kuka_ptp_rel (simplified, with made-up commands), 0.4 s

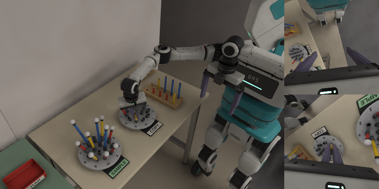R joints 94 39 -95 60 -89 103 -41, 536 -363 132, -22 -13 -97, 87 -48 -13, 11. L joints 129 7 -92 83 -52 97 -103, 372 -29 356, 0 0 -100, 0 100 0, 128. Torso joints 389. Base. Camera 1049 285 988, -50 -57 -65, -75 66 0

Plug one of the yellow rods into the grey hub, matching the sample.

R: PTP_REL {A1 -0.58, A2 0.28, A3 -0.11, A4 0.13, A5 -0.19, A6 -0.65, A7 -0.13}
R: GRIP(0.0)
